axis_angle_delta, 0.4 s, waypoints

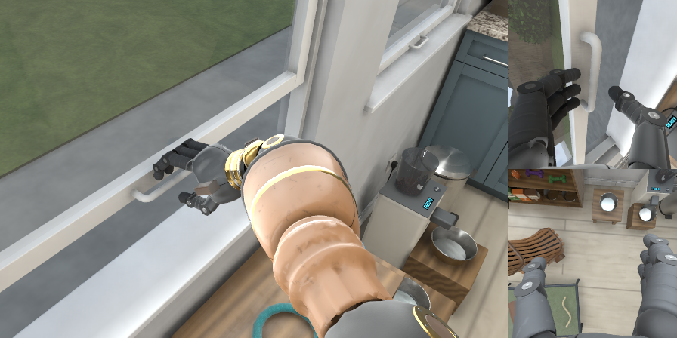R 424 -383 1235, 28 33 -90, 80 -60 3, 126, tips 0 -75 145, 23 74 147, 0 74 147, -23 74 147. L 604 676 1189, 52 61 -60, -43 -42 -80, 37, tips 0 32 145, 23 -24 146, 0 -23 146, -23 -25 146. Camera 44 669 1716, 73 -16 -66, -14 -99 8

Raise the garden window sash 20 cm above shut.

right position: 0.0 0.0 0.0
left position: -4.2 -4.7 3.5; rotation: -0.77 0.64 0.08 0.2; gripper: 5.5; thumb: 0.0 0.6 0.0; index: 0.0 -1.3 0.0; middle: 0.0 -1.2 0.1; ring: 0.0 -1.1 0.1
